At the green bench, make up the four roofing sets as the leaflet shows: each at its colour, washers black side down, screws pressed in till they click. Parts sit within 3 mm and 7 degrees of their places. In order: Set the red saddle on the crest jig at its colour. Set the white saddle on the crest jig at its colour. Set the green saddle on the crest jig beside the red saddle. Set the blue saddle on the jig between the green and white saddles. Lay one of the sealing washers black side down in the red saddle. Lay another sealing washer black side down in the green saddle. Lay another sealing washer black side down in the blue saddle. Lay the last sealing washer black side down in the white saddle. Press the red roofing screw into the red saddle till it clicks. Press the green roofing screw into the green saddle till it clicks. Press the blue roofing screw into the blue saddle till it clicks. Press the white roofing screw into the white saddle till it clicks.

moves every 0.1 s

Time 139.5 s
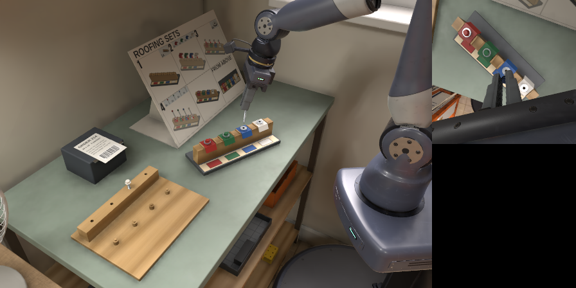C538 R525637465476597499494500600009e597534425

hold
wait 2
R499500500
R499500499
hold
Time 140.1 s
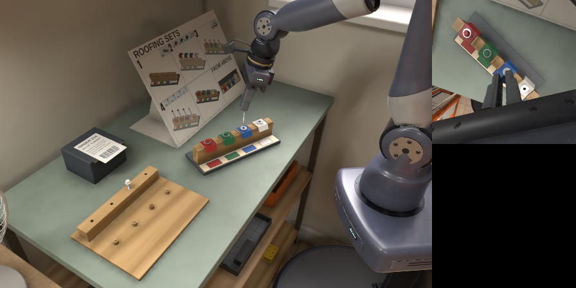C538 R524637465477597499494500600009e596534425

hold
hold
R500504500500500498500
R500509500501500497500
R500509501501500498500
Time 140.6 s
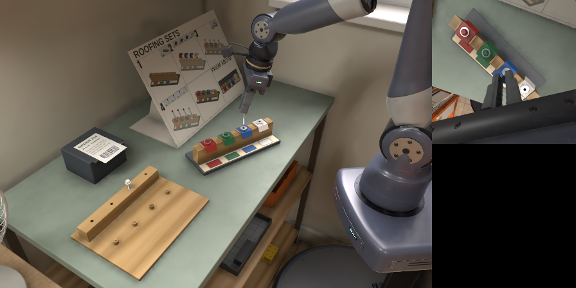C538 R524639465479598499494500600009e595535426

R501508500
R501509500
R500509500
R500506500
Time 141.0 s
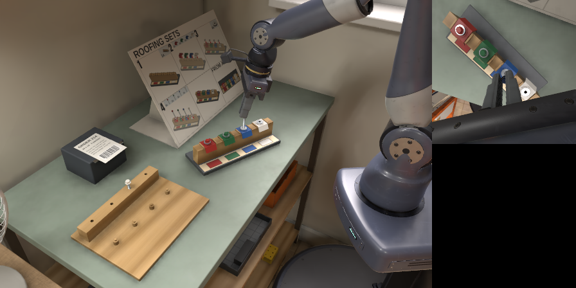C538 R524643465479598499494499600009e593535427

hold
hold
hold
R500508500
R500517500
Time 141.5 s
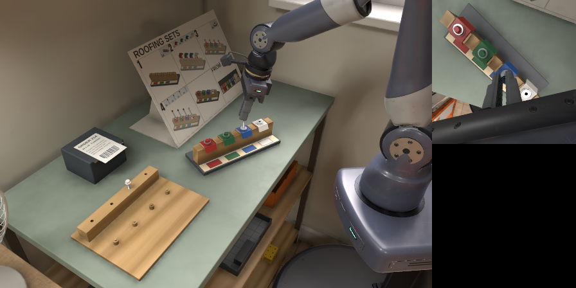C538 R524645465479598500494499600009e592536428

R500520500
R500517500
R500515500
R500513500
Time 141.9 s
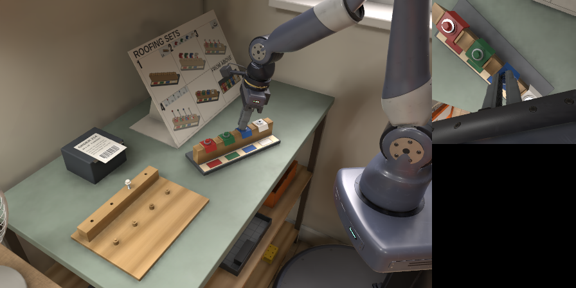C538 R524653465479598499494499600009e587537431

R500513500
R499516500
R499517500
R499515500
R500507500
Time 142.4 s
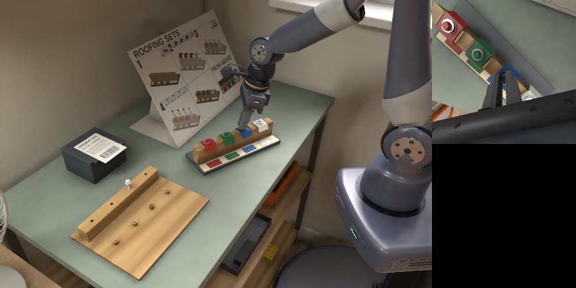C538 R524653465479598500494499600009e587537431

R501499500
R501497500
hold
hold
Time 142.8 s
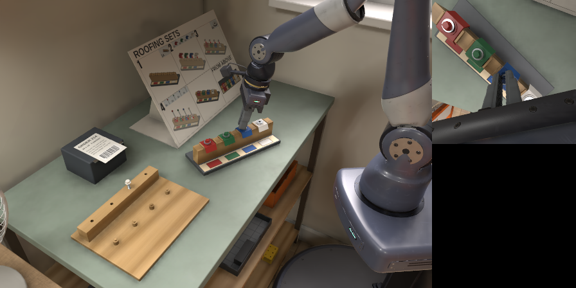C538 R524652465479598499494499600009e588537430

hold
R500500500
R500501500500500500510
R501501500
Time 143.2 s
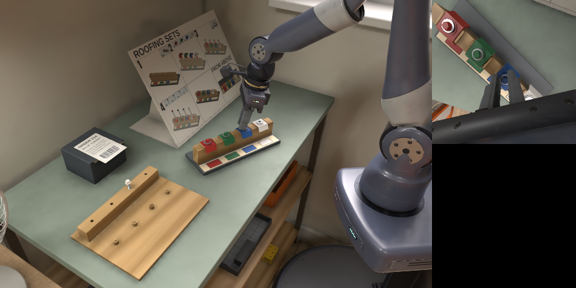C538 R524653465479598499494499600019e587537431

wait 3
R500500500
hold
hold
R498487499500502499500
R494475496500504498500
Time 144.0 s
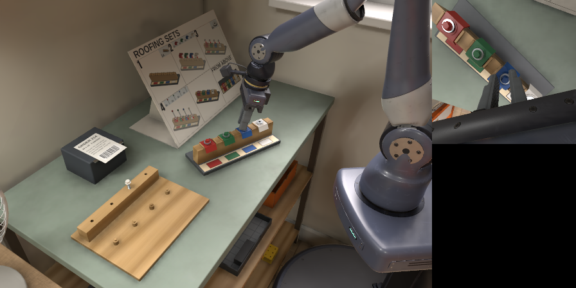C538 R524652465480598499494499600019e588537430

R483475486500506498500
R471482477500508497500
R464491472499509497500
R462497471499509497500
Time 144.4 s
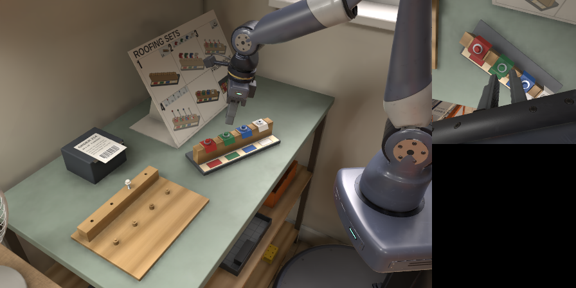C538 R512642456484599502507499600019e585537426

R462500471499509497500
R461500470499509497500
R462500470499509498500
R462500470500509498500
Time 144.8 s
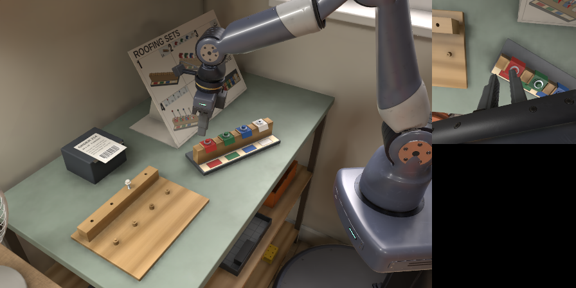C538 R495643443489599503520499598019e573542423

R462500470499509497500
R462500470499509497500
R462499471499509498500
R462499470498508498500
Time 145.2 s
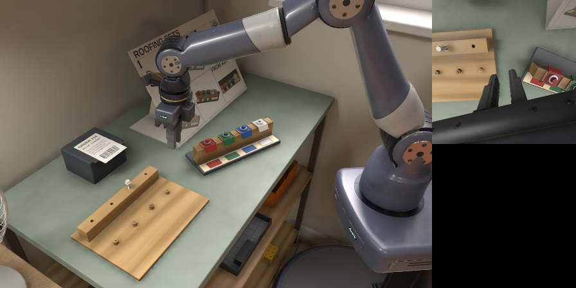C538 R477643430494600503534499594019e558550419

R461500470498508498500
R461501470499509498500
R463504471499509498500
R466508473498508498500
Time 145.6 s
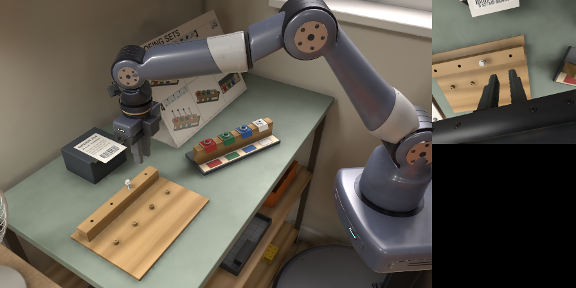C538 R462643418498600502545499589019e543564414

R476515482498507498500
R488518491499505499500
R496512496
hold
